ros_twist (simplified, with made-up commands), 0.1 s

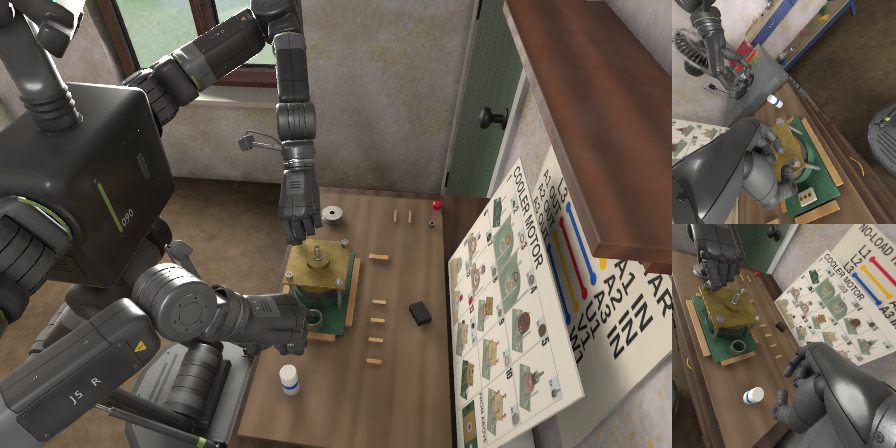R 394 -214 164, 0 0 -100, 82 58 -1, 9, tips 17 30 106, 18 65 108, 6 43 74, -10 40 66, -21 39 59. L 366 49 123, 12 0 -99, -5 100 0, 9, tips 18 -30 107, 18 -65 108, 7 -43 74, -10 -41 64, -21 -40 58. Base. Camera 546 -530 744, -13 70 -70, 99 15 -3

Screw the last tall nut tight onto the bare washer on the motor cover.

right_twist: {linear: {x: 0.000, y: 0.000, z: 0.000}, angular: {x: 0.00, y: 0.00, z: 0.00}}
right_gripper: {position: 0.009}
right_thumb: {thumb_x: 0.000, thumb_y: 0.000, thumb_z: 0.000}
right_index: {index_x: 0.000, index_y: 0.000, index_z: 0.000}
right_middle: {middle_x: 0.000, middle_y: 0.000, middle_z: 0.000}
right_ring: {ring_x: 0.000, ring_y: 0.000, ring_z: 0.000}
right_little: {little_x: 0.000, little_y: 0.000, little_z: 0.000}
left_twist: {linear: {x: 0.000, y: 0.001, z: 0.004}, angular: {x: 0.00, y: 0.00, z: 0.00}}
left_gripper: {position: 0.009}
left_thumb: {thumb_x: 0.000, thumb_y: 0.000, thumb_z: 0.000}
left_index: {index_x: 0.000, index_y: 0.000, index_z: 0.000}
left_middle: {middle_x: 0.000, middle_y: 0.000, middle_z: 0.000}
left_ring: {ring_x: 0.000, ring_y: 0.011, ring_z: 0.008}
left_little: {little_x: 0.000, little_y: 0.000, little_z: 0.000}
cmd_vel: {linear: {x: 0.000, y: 0.000}, angular: {z: 0.00}}
